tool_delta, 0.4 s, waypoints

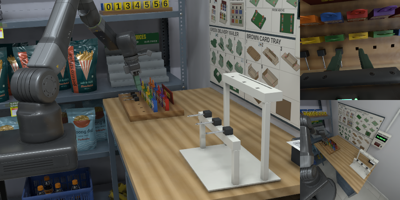R -77 400 1691, 17 98 3, 20 -1 -98, 42. Base. Camera 504, -1 27 96, 100 6 0

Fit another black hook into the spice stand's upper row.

R488461529501500500500
